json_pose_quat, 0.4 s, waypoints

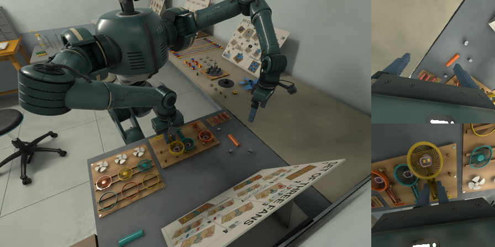R 335 -91 53, 0 1 -100, -23 -97 -1, 19. L 510 242 113, 0 -1 -100, 13 -99 1, 110. Base. Camera 730 -356 592, -54 48 -69, 67 74 -2
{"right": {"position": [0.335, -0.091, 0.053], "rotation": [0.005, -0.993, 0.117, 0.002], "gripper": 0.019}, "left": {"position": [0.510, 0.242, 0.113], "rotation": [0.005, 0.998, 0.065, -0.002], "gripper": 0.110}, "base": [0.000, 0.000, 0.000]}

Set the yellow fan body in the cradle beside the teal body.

{"right": {"position": [0.304, -0.108, 0.041], "rotation": [0.003, -0.992, 0.128, 0.005], "gripper": 0.001}, "left": {"position": [0.510, 0.241, 0.112], "rotation": [0.008, 0.998, 0.063, -0.002]}}
